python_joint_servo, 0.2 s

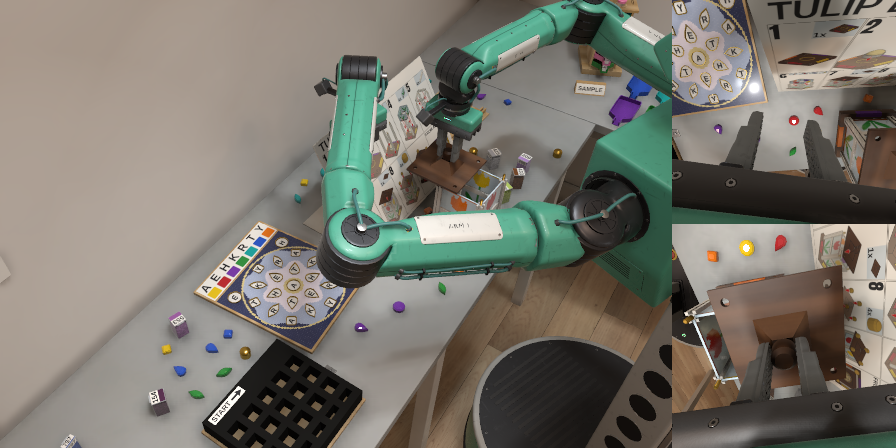R joints 101 -8 -88 87 -79 92 -12, 447 193 224, -1 -1 -100, 96 29 -1, 23. L joints 117 70 -102 111 -77 99 45, 503 396 262, -1 0 -100, 7 -100 -1, 40. Torso joints 586. Base. Camera -318 1025 1176, 56 -39 -73, -58 -82 -1
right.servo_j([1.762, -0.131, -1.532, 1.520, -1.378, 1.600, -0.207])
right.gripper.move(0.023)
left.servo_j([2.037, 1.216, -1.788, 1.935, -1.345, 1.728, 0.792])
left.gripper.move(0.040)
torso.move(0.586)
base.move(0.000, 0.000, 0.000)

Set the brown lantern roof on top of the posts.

right.servo_j([1.762, -0.127, -1.531, 1.530, -1.377, 1.599, -0.201])
right.gripper.move(0.000)
